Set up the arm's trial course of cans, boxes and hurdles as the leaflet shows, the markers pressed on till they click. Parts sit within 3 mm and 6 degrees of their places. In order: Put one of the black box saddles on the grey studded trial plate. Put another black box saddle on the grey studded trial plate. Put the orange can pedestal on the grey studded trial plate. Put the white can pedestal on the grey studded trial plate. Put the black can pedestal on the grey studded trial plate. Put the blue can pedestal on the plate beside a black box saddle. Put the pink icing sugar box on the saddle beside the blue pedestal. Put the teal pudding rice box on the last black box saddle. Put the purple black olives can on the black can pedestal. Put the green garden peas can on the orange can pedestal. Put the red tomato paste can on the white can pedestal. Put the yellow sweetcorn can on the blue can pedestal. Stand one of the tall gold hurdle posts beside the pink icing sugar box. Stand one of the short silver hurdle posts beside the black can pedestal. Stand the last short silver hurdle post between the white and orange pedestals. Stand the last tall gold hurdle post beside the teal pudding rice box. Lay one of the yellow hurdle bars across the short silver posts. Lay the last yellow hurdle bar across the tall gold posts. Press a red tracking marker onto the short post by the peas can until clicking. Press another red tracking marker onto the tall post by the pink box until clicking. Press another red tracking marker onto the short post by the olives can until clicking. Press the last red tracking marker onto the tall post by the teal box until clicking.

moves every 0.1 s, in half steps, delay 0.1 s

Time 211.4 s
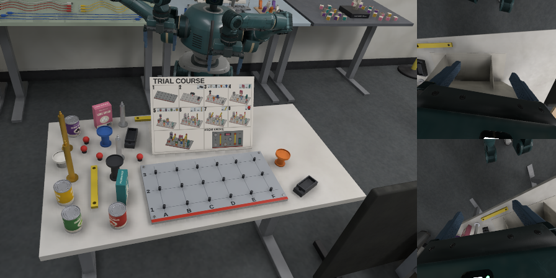C541 R473672591500600500600500500110e415632638 L542674558500600499600500500110e601633602

hold
R500496500 L500496500
R500484500e500484500 L500484500e500484500
R500468500e500466500 L500468500e500466500
R500456500e500456500 L500454500e500456500
R500448500e502454499 L500446500e496454502
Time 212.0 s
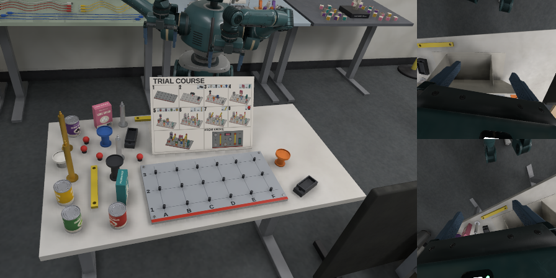C541 R473667591500600500600500500110e415628638 L542669558500600499600500500110e601629602

R500448500e502456499 L500448500e496456502
R500456500e500458500 L500456500e500458500
R500458500e500458500 L500460500e500458500
R500462500e500460500 L500462500e502460499
R500460500e500460500 L500460500e500460500
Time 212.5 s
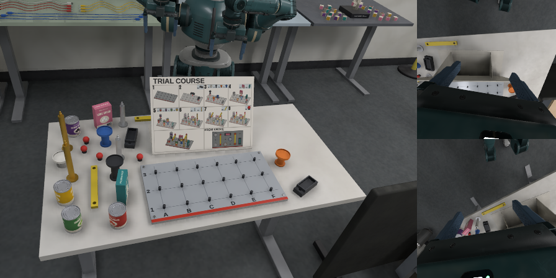C541 R473654591500600500600500500110e416616638 L542656558500600499600500500110e601617602

R500460500e500460500 L500460500e500460500
R500464500e500460500 L500464500e502460499
R500476500e497464499 L500476500e504466498
R500490500
hold
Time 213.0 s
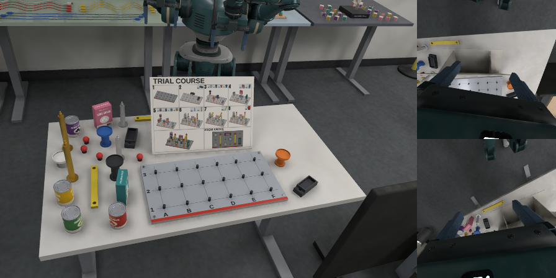C541 R473646591500600500600500500110e415605638 L542647558500600499600500500110e601606602

hold
hold
hold
B501500501
B507501504
B518502510
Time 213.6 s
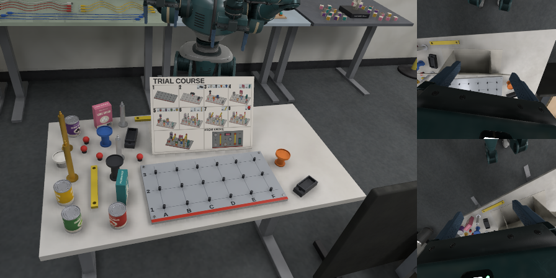C541 R473646591500600500600500500110e415605638 L542647558500600499600500500110e601606602

B530503516
B541504523
B551505528
B558506532
B562507534
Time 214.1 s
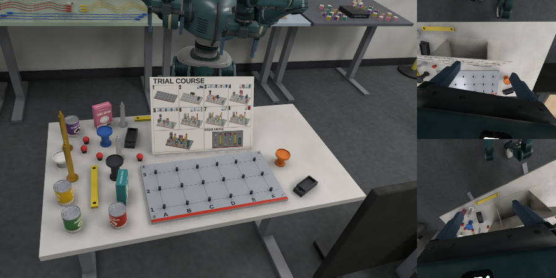C541 R483646566500600499600500508110e423605603 L553647539501600499600500508110e611606585

B564507535
B564507535
B562507535
B557506532
B550505528
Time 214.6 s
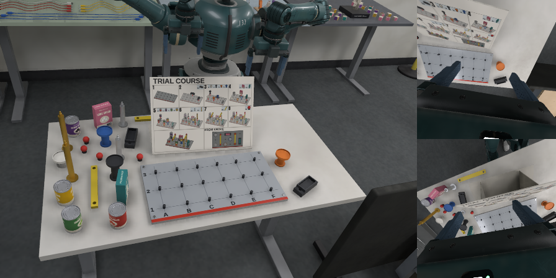C541 R503646526500600500598500521110e438605556 L576648509501600499598500521110e627606562

B541504523
B531503518
B519502511
B508501504
hold
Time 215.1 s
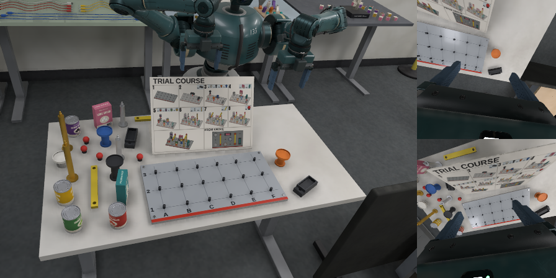C541 R515646507500600500596500528110e447605536 L590648494500600500596500528110e635606553

hold
hold
hold
hold
hold
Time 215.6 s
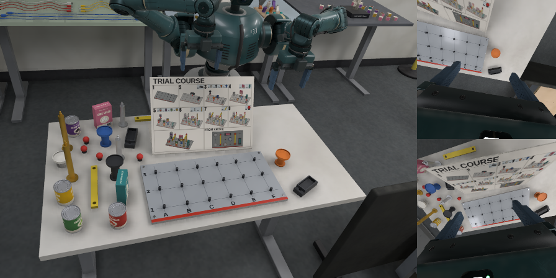C541 R515646508500600500596500528110e446605536 L590647495501600499596500528110e635606553

L505502496500492500460
L511508491503484501460
L518520486503474501460
L522532485503468501465
L523540482503466501500
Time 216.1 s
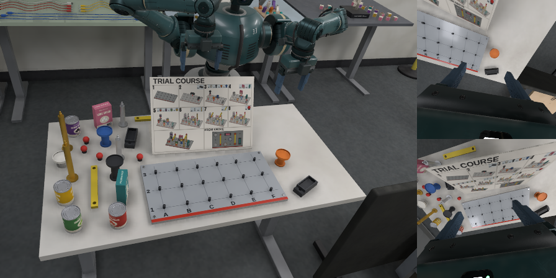C541 R515646507500600500596500528110e446605536 L593651492500600501590500544077e636608552

L523544482503464501500
L525546481503462503500
L525546481503464503500
L524546479503464503500
L522546480503464503500
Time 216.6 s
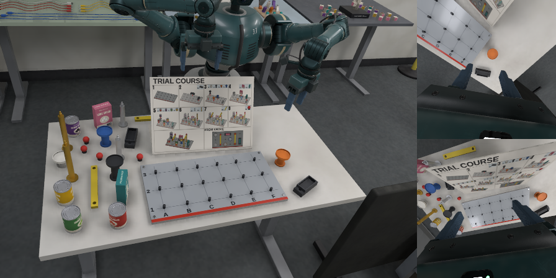C541 R515646507500600500596500528110e446605536 L599664487497600504570500572060e638614550

L523546482503464501500e506516493
L525546481501464502500e504512494
L524546479502464504500e507520495
L524546479502464504500
L524546479502464504500
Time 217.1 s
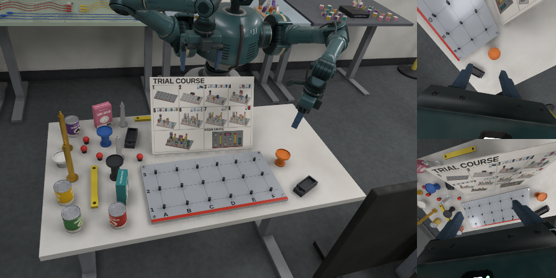C541 R515646507500600500596500528110e446605536 L606676481492600504541500591060e640620548

L522546480501462502500
L522544480499462503500
L524544479500464504500
L526546479500464504500
L524546479500464504500
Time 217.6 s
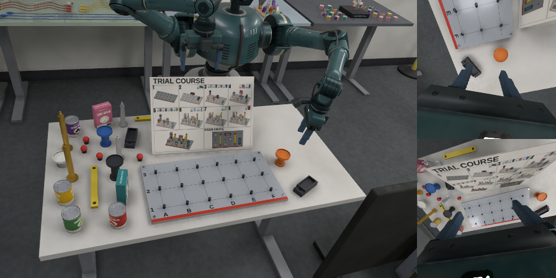C541 R515646507500600500596500528110e446605536 L612689476488599501507500600060e642627546

L522546480499464503500
L524546479501464502500
L523544478499464503500
L523546478500464504500
L524546479499464503500
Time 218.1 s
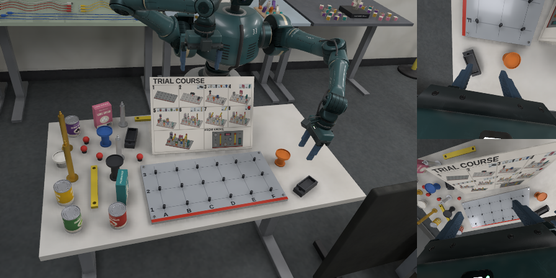C541 R515646507500600500596500528110e446605536 L618701470485599496473499596060e642635544

L524546479497464503500
L526544479497464503500
L526546479497464503500
L521548478497466503500
L518550482498470501500
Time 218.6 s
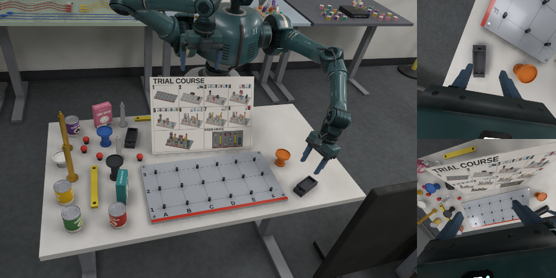C541 R515646507500600500596500528110e446605536 L625714464484598489443500582060e642643543

L514548488498478501500
L510542492498486501500
L505526496
hold
hold
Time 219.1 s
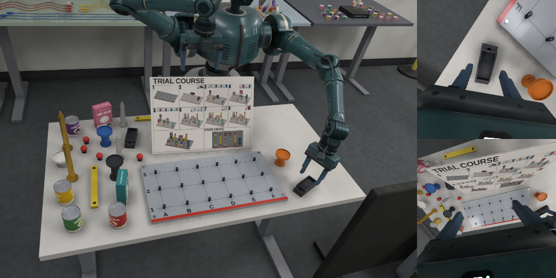C541 R515646507500600500596500528110e446605536 L627722462485598486434500575060e640649542

hold
L498510494
L494522492
L493538494
L497544497
L500540500
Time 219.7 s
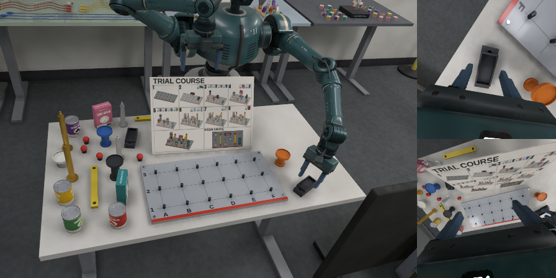C541 R515646507500600500596500528110e446605536 L626728461485598487434500575060e637654540

L500530500498500501466
L500518500
L500508500
hold
hold
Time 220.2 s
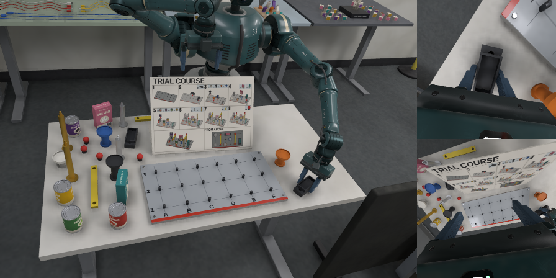C541 R515646507500600500596500528110e446605536 L626734461484598486434500575039e636657540

hold
hold
hold
L500480500e501478497
L496462500500496500500e506462500
L488454498500490500500e510464504
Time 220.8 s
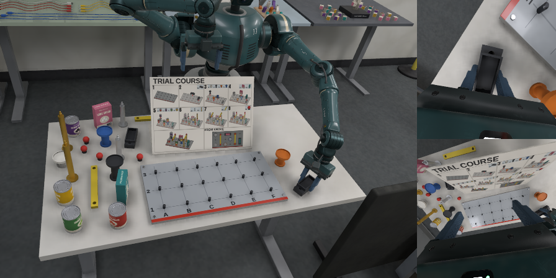C541 R515646507500600500596500528110e446605536 L626730461485598485433501574039e637653540

Re498500501 L478460500500482500500e508466503
L470468499500474500500
L465478499500470500500
L461486501501468502500
L459488500501466502500e492486497
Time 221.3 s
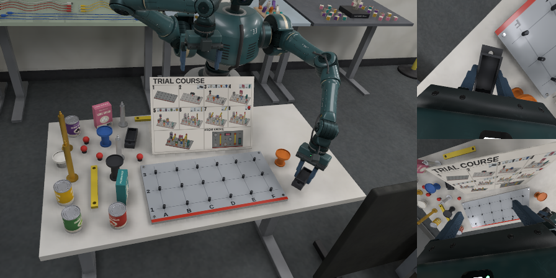C541 R515646507500600500596500528110e446605536 L619723461488598483419500559039e638646540

L457488500500464500500e490486496
L457488500500464500500
L459488500500466500500
L460492501502466499500e480492493
L461494499500466500500
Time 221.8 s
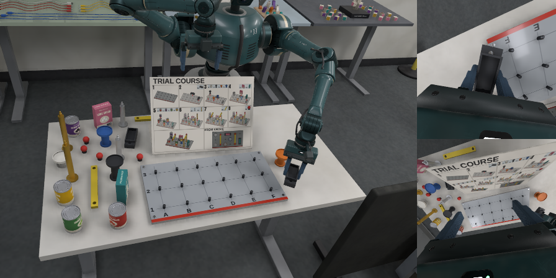C541 R515646507500600500596500528110e446605536 L608720461494598480404500530039e634641539

L460496501500466500500
L459496500500464500500
L460498501500464500500e469498487
L460500501500466500500e472504490
L460502501500466500500e470506491
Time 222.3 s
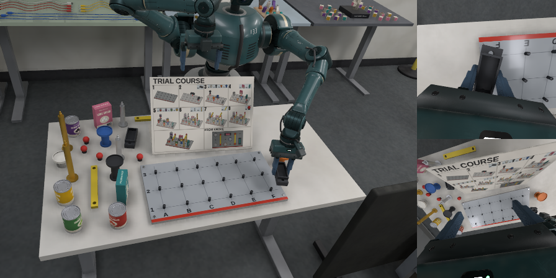C541 R515646507500600500596500528110e446605536 L595719461501598479400500494039e625639536

L463508500500468500500e466506490
L468514502500474500500
L477524503500482500500
L487528499500488500500
L493518499
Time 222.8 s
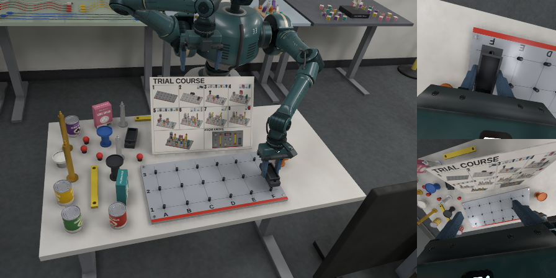C541 R515646507500600500596500528110e446605536 L588724461506598480404500473039e617642534

hold
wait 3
L500502500
L502506499500498500500
L502508499
L502508499
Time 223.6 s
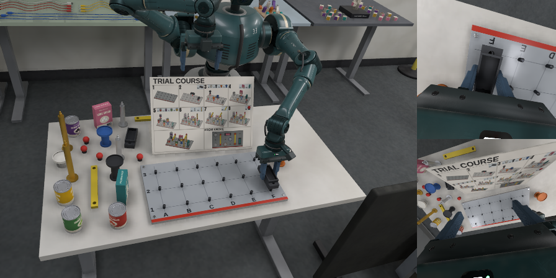C541 R515646507500600500596500528110e446605536 L588726461506598480404500471039e617644534

L500510500
L500510500
L500510500
L500510500
L500510500
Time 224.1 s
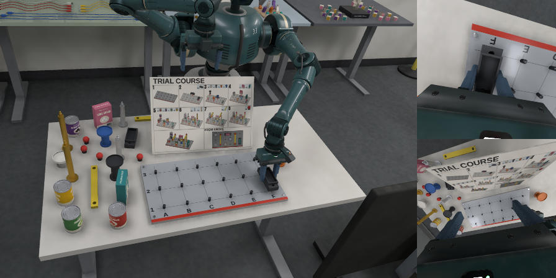C541 R515646507500600500596500528110e446605536 L588728461506598480404500471039e616646534

L500508500
L500508500
L500510500
L500508500
hold
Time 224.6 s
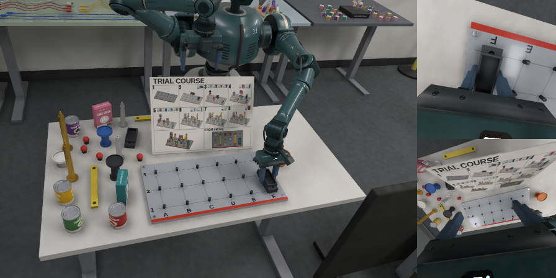C541 R515646507500600500596500528110e446605536 L588731461506598480404500471039e616647533

hold
hold
L500502500500500500513
L500498500
L500490500
L500480500
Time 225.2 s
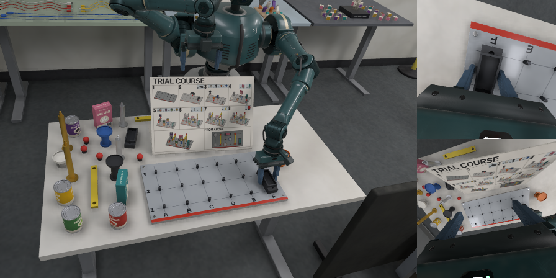C541 R515646507500600500596500528110e446605536 L588730461506598479404500471052e616647533

L500476500
L500478500
L500488500
hold
L500500500
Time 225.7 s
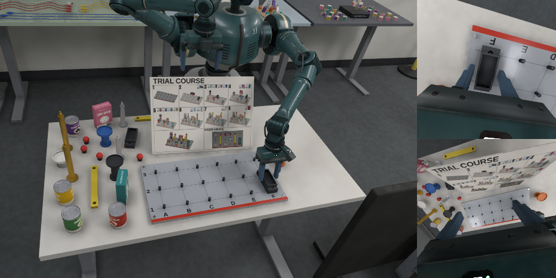C541 R515646507500600500596500528110e446605536 L588726461506598479404500471052e617644534

hold
L500498500
R500490500e500490500 L500490500e503496501
R500474500e500474500 L500474500e503480501
R500458500e500460500 L500460500e502462499
R500452500e500456500 L500452500e500454500
R500454500e502456499 L500452500e500454500
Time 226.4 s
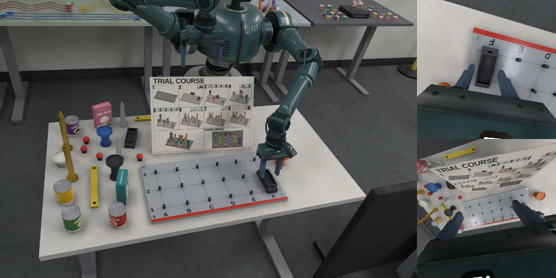C541 R515639507500600500596500528110e446598536 L588719461506598479404500471052e617637534

R500462500e500458500 L500462500e500460500
R500476500e498470501 L500476500e500474500
Le501488502
hold
hold
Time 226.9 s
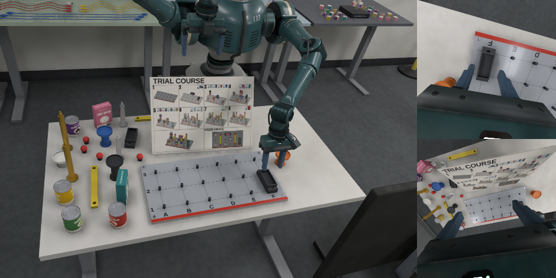C541 R515632507500600500596500528110e446591536 L588712461506598479404500471052e617631534

hold
hold
B498501501
B493502504
B489503507
hold
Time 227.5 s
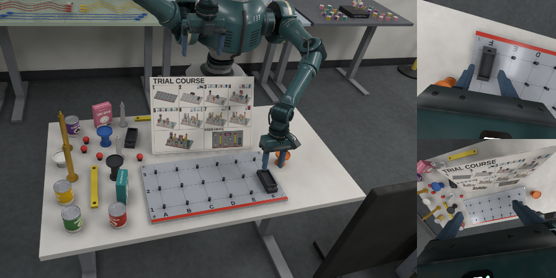C541 R515632509500600500596500528110e447591538 L589713463506598479404500471052e618631537

hold
hold
hold
hold
hold
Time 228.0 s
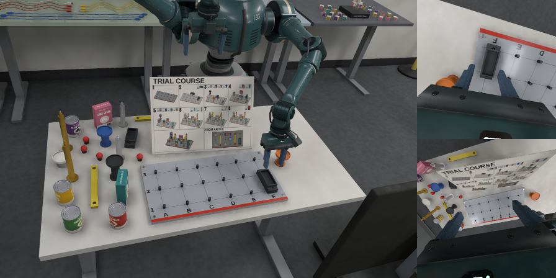C541 R516632510500600500596500529110e447591538 L590712465507598479405500470052e618631538

R500500500
hold
hold
R489500483500502500460
R475504460500504500460
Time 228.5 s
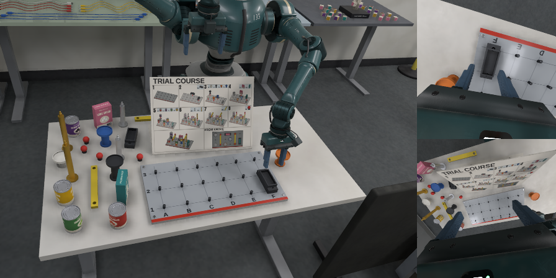C541 R516632510500600500596500529110e447591538 L590712465507598479405500470052e618631538

R462518444500504500460
R452530435500506500461
R445542434500508500500e479532496
R439548436500508500500e478532498
R433552443498508501500e473538502
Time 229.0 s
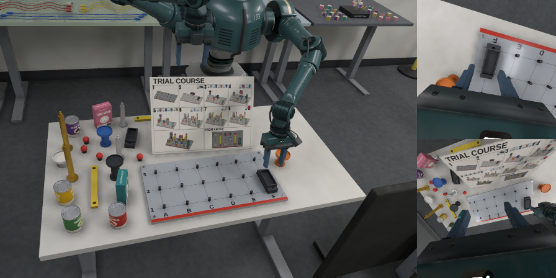C541 R504639494501600500597499523067e442600536 L590712465507598479405500470052e618631538

R428556452498510501500e468542507
R424560468500510500500
R422560482500510500500e456562520
R421562502498510501500
R421560517498510501500
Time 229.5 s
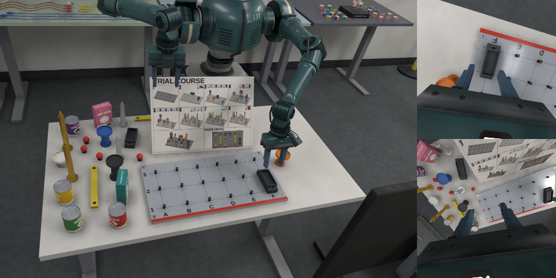C541 R486653485501600500599499515059e434611539 L590712465507598479405500470052e618631538

R424556535500510500500
R428554547500510500500
R432550556498508501500
R437548562501508502500
R445548566501508502500e480576573
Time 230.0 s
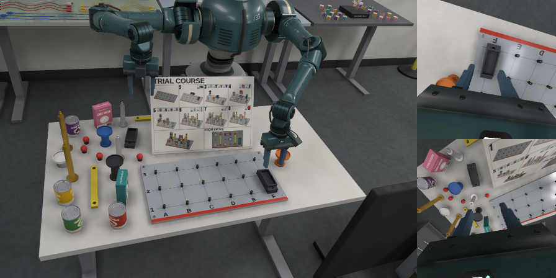C541 R463670496501600498600499505059e420638558 L590712465507598479405500470052e618631538

R452550563500506500500e485556580
R465558547e489528569
R480570525501502502500e494514548
R493586509e499510529
R499598503
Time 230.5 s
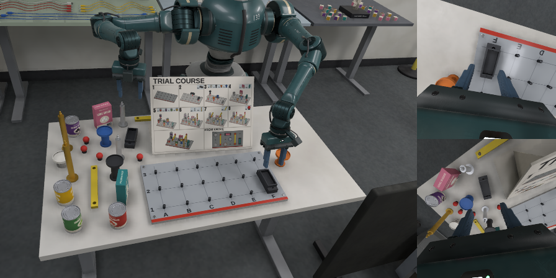C541 R454684508500600499600500501059e418647573 L590712465507598479405500470052e618631538

R500602500
R500600500
R502594499e498468484
R500586500e499466477
R500568500e501478476
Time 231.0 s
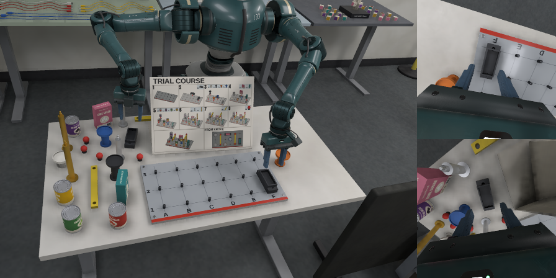C541 R454714508500600499600500501059e417642572 L590712465507598479405500470052e618631538

R499548498e502484478
R500526500
hold
hold
hold
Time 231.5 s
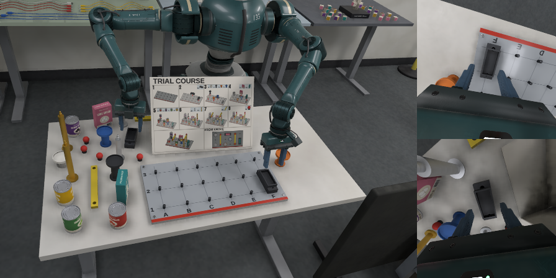C541 R454723508500600499600500501059e418640569 L590712465507598479405500470052e618631538

hold
R500510500
R499522503502498499500
R499536503
R500544500
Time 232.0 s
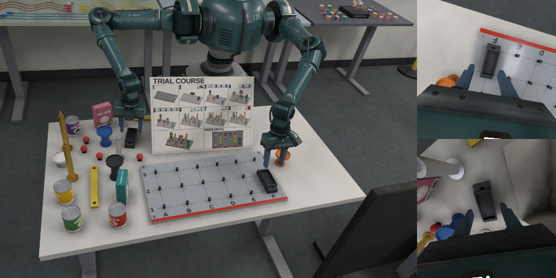C541 R454726508501600500600499502059e418640568 L590712465507598479405500470052e618631538

R500542500
R498532501500500500466e504492477
R498518501e502494484
R500508500e501496493
hold
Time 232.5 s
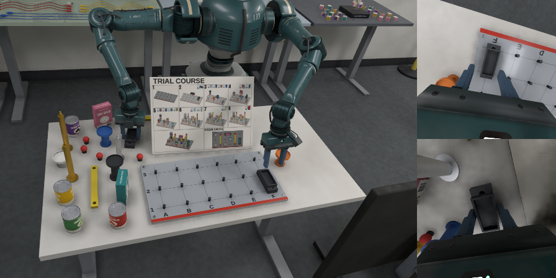C541 R454734508501600500600499502040e419638562 L590712465507598479405500470052e618631538

R500500500
hold
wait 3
R500478500
R500452500
R500426500
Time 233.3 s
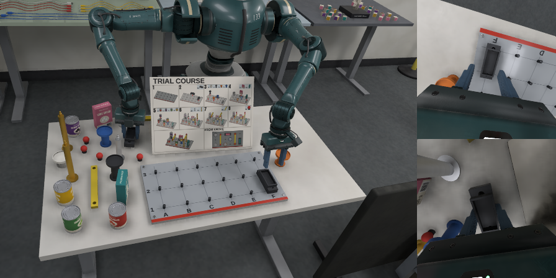C541 R454731508501600500600499502039e419638563 L590712465507598479405500470052e618631538

R501408502
R501396502
R500392500
R501390497
R503392497502502499500e500510506
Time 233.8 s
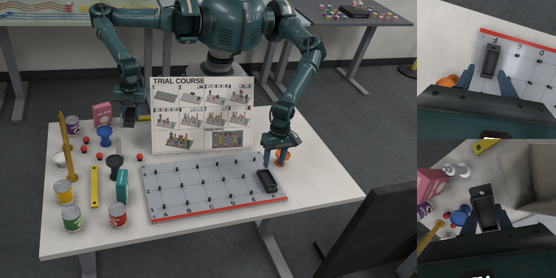C541 R454705509501600499600499502039e417638574 L590712465507598479405500470052e618631538

R513396484502508499500
R526404468500516500500
R538422456500522500500
R546442449500526500500
R553474446500530500500
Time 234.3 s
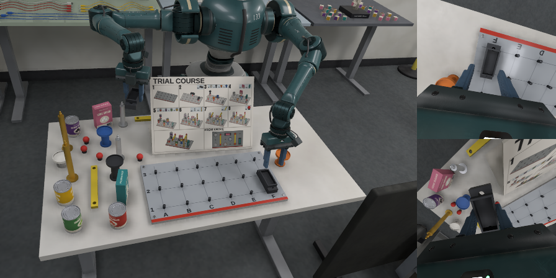C541 R461679500501600500599499486039e419636562 L590712465507598479405500470052e618631538

R559508443500534500500
R566534445500536500500
R571546447500536500500
R574552453498538501500
R575552456497538499500
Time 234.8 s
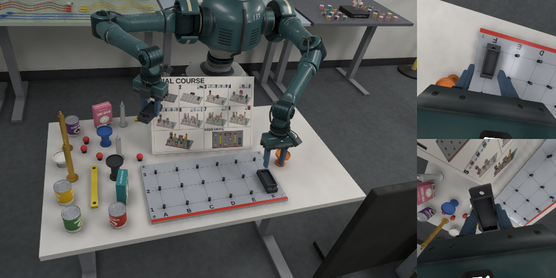C541 R479687486500600500589500454039e428633541 L590712465507598479405500470052e618631538

R577554462497538499500
R579554466498538501500e552500438
R581552471500538500500
R583550477499538498500
R586554484497538499500
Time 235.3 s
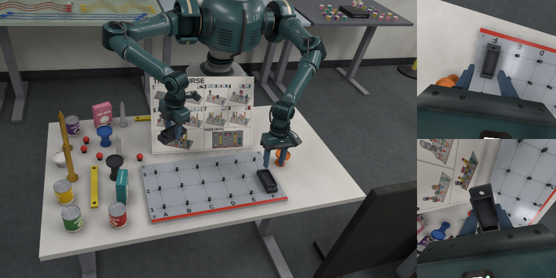C541 R501701477501600500567500426039e443635524 L590712465507598479405500470052e618631538

R588554488497538499500
R590552493500538500500
R590552498500536500500
R585554502497534499500
R575554504497530499500
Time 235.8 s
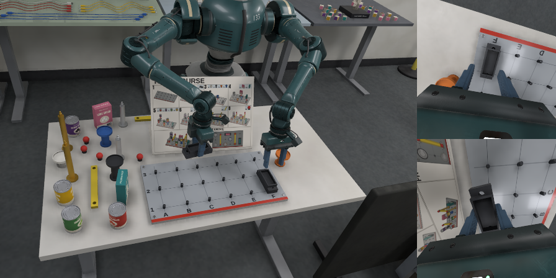C541 R525716475500600500538499407039e461642511 L590712465507598479405500470052e618631538

R550550506499520498500
R525542503500510500500
R507526501
hold
R500500500
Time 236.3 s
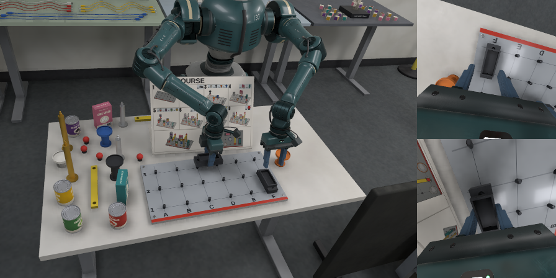C541 R532725476500600499528499404039e468647509 L590712465507598479405500470052e618631538

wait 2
R501504502
R499508503
R499510503
R500508500499500498500
R500510500
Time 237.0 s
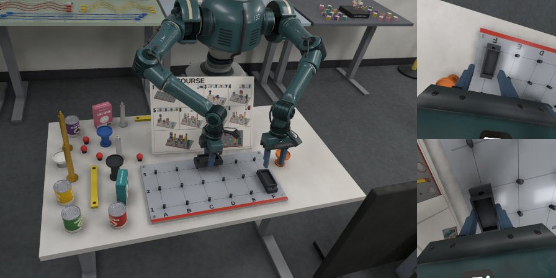C541 R532727477501600500528499404039e468647509 L590712465507598479405500470052e618631538

R500510500
R500510500
R500508500
R500510500
R500510500
